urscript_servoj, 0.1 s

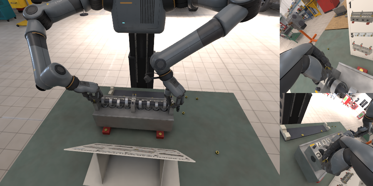R joints 48 69 -72 88 -59 66 76, 448 -199 194, 1 -1 -100, -44 90 -1, 4, tips 17 37 123, 24 58 124, 6 57 123, -14 42 56. L joints 81 57 -102 113 -126 87 -41, 449 192 194, 0 0 -100, -54 -84 0, 4, tips 17 -36 123, 24 -57 124, 6 -56 124, -13 -42 57. Torso joints 831. Base. Camera 912 87 704, -72 -8 -69, -9 100 -2
servoj([0.8325, 1.2043, -1.2647, 1.5365, -1.0348, 1.1585, 1.3307]) # right
rq_move(243) # right
set_thumb([0.017, 0.037, 0.123]) # right
set_index([0.024, 0.058, 0.124]) # right
set_middle([0.006, 0.057, 0.123]) # right
set_ring([-0.014, 0.042, 0.056]) # right
servoj([1.4066, 0.9990, -1.7826, 1.9771, -2.2028, 1.5146, -0.7108]) # left
rq_move(244) # left
set_thumb([0.017, -0.036, 0.123]) # left
set_index([0.024, -0.057, 0.124]) # left
set_middle([0.006, -0.056, 0.124]) # left
set_ring([-0.013, -0.042, 0.057]) # left
set_torso([0.831])
set_base([0.000, 0.000, 0.0000])

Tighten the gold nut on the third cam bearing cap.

servoj([0.7304, 1.3395, -1.2345, 1.7012, -1.0159, 0.8250, 1.6689]) # right
rq_move(255) # right
set_thumb([0.018, 0.045, 0.120]) # right
set_index([0.024, 0.054, 0.123]) # right
set_middle([0.006, 0.053, 0.122]) # right
set_ring([-0.013, 0.042, 0.057]) # right
servoj([1.4654, 1.1280, -1.8777, 2.1240, -2.4064, 1.2772, -1.0007]) # left
rq_move(255) # left
set_thumb([0.018, -0.045, 0.120]) # left
set_index([0.024, -0.052, 0.122]) # left
set_middle([0.006, -0.053, 0.122]) # left
set_ring([-0.013, -0.041, 0.057]) # left
set_base([0.000, 0.000, -0.0002])
